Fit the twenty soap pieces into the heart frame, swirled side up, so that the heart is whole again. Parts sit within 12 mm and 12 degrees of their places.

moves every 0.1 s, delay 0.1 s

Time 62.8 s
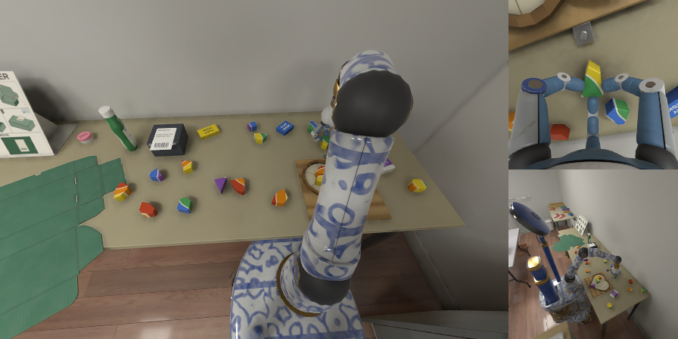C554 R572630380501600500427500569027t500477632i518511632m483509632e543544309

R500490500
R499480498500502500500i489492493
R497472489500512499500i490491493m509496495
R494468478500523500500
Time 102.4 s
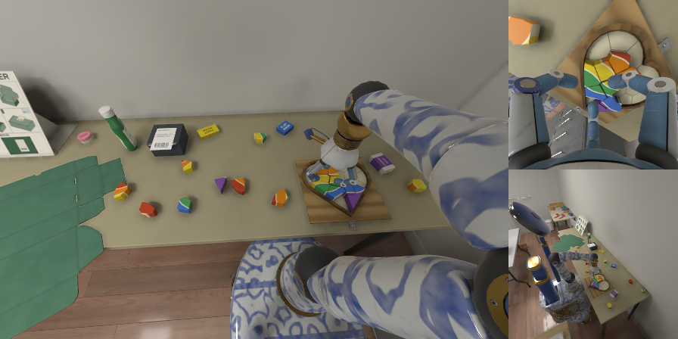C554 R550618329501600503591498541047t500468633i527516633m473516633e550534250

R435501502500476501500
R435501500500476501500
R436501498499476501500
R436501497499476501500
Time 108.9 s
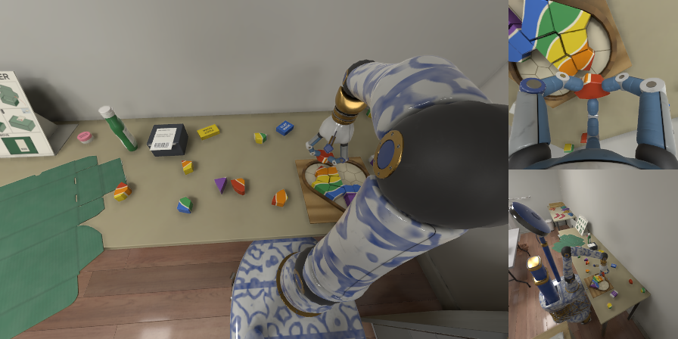C554 R562619350499600501450498586031t500475633i520511632m480511632e541533276

R507504502
hold
hold
hold
hold
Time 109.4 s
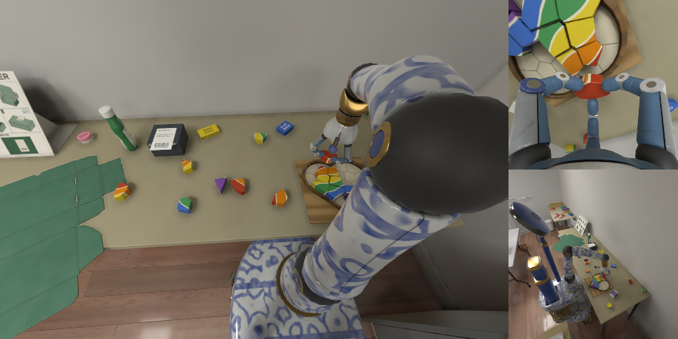C554 R564620351500600502450498586031t500475633i520511632m480511632e541533277

R499501498499499499500
R499503496
R500504496
R500504497499500500500t500509495i490493494m511493493
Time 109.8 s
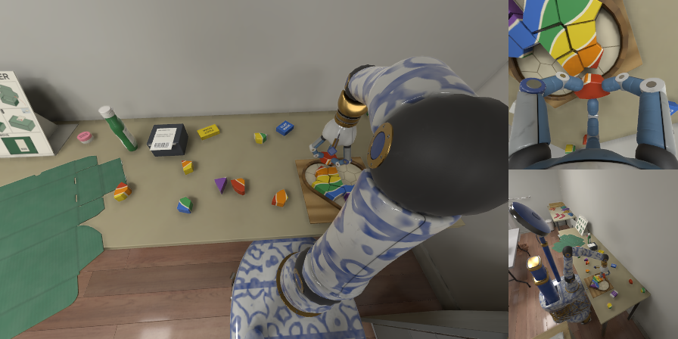C554 R564622350501600501449500586031t500475633i520511632m480511632e541533277

R500505499
R500505500
R501505499
R501505498
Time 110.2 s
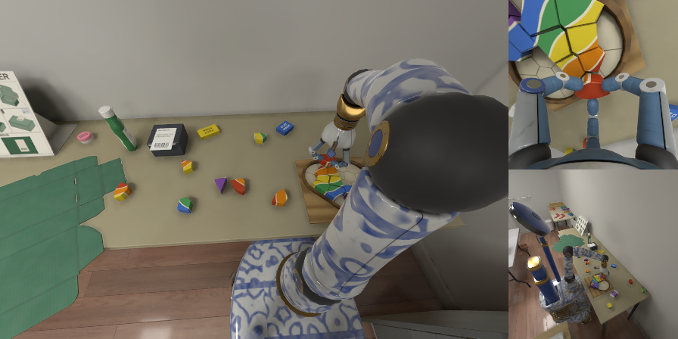C554 R564624349500600500449500586031t500475633i520511632m480511632e541533278

R501505497
R500504497
R500504498
R501505500
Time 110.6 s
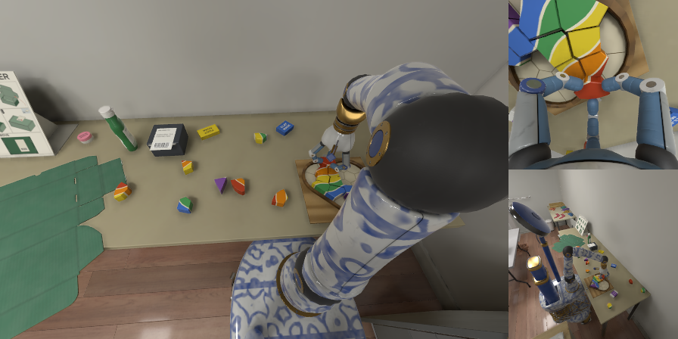C554 R564626348500600500449500586031t500475633i520511632m480511632e541533277

R501505501t500507496i492495495m509494494
R500504501t500503498i497498498m504498498
R500502500t500499500i501500500m499500500
Ri501501500m499501500
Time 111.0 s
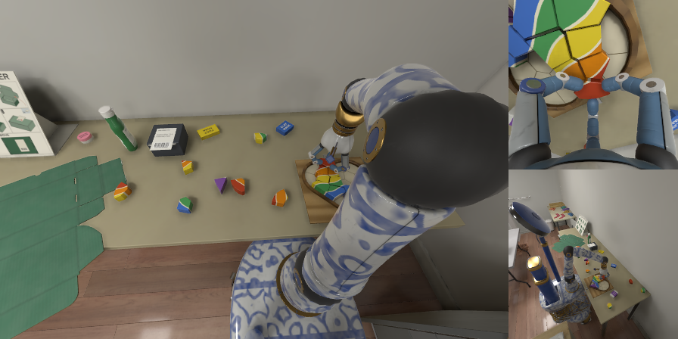C554 R565628348500600500449500586031t500475632i520511632m479511632e540533279

Rt500498500i502501500m498501500
Rt500497500i504503500m497502500
Rm497502500
hold
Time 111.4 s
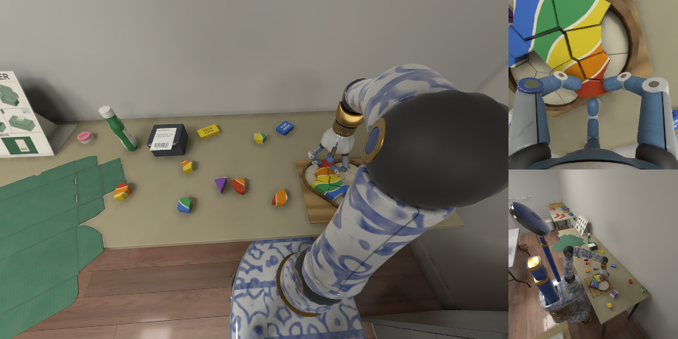C554 R565628348500600500449500586038t500472632i523513632m477513632e540533279

hold
R500490500
R496481499500502500500t500501500
R481479496500509500500
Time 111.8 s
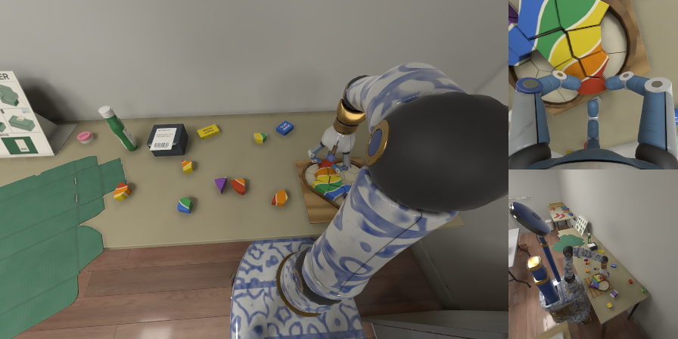C554 R564624348500600500450500587040t500472632i524514632m476514633e541533276

R463481493500517500500
R450488490500524500500
R442495489500529500500
R439499488500531501500
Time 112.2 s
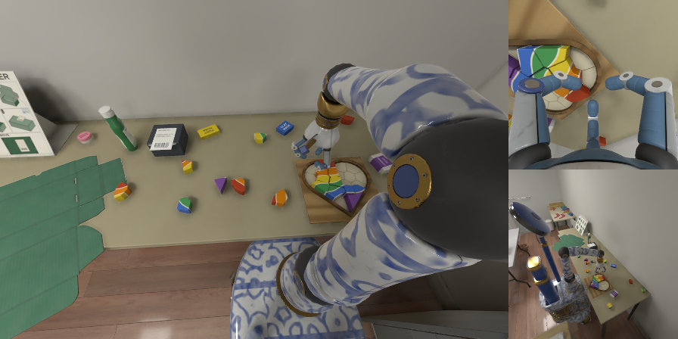C554 R544618344501600501482500598039t500473632i524514632m476514633e542532267

R438500488500532501500
R439500488499531501500
R438500488499531501500
R438501487500532501500
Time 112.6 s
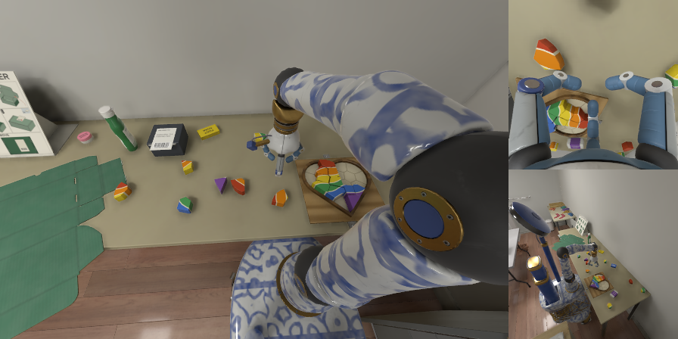C554 R517618339501600500529499596039t500473632i524514632m476514633e540532266

R438502487500532501500
R440504488500530501500
R442507489500529501500
R451509490500523501500
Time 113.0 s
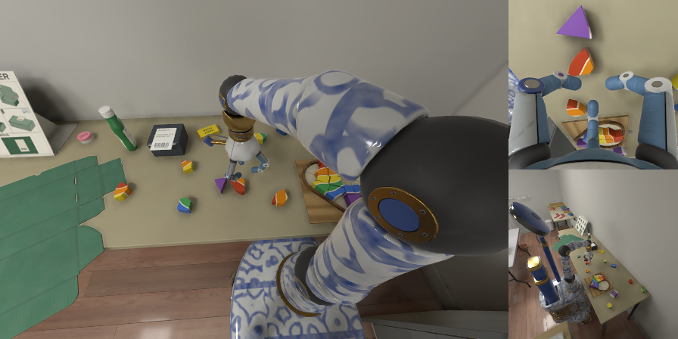C554 R491620334502600501569498572039t500473632i524514632m476514633e534533272

R460509492500515501500
R472507495500508501500
R482506497500504501500
R491503498
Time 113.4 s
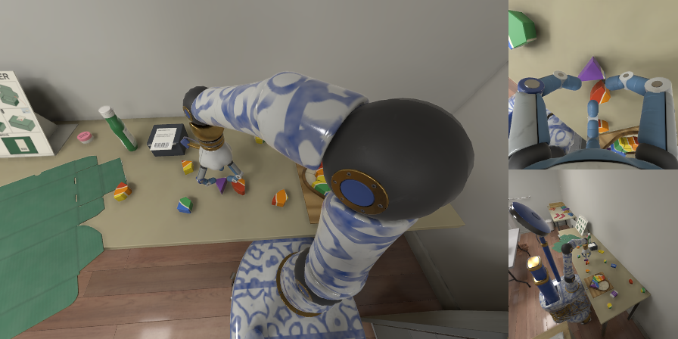C554 R477623332501600501580499560039t500473632i524514632m476514633e529534277

hold
hold
hold
R500505502
